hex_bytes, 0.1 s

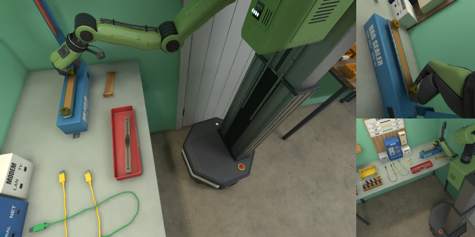R -413 495 539, -31 87 37, -76 0 -65, 11, tips 15 28 124, 15 65 126, 6 44 74, -10 40 65. Base. Camera 1419, 3 84 55, 100 -4 0

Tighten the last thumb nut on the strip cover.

800800800800800800FFF80D84A7E28127B77DE8017FF7EB8008007F3800800800
